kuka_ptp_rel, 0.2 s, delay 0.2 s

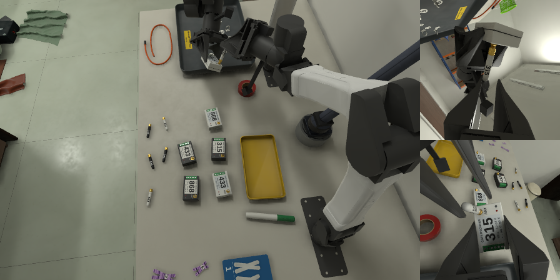R joints -24 -2 130 62 32 43, 293 -228 934, 25 81 -53, 87 5 49, 44. L joints 79 19 108 -30 116 -30, 254 -223 991, 60 -80 -11, 71 46 54, 25. Camera 355 299 1477, -3 -42 -90, -99 12 -2

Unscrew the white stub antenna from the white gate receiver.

R: PTP_REL {A1 2.70, A2 1.69, A3 -4.23, A4 2.62, A5 2.36, A6 -6.08}
R: GRIP(34.2)
L: PTP_REL {A1 -3.22, A2 -0.41, A3 -2.83, A4 7.44, A5 -10.48, A6 0.93}
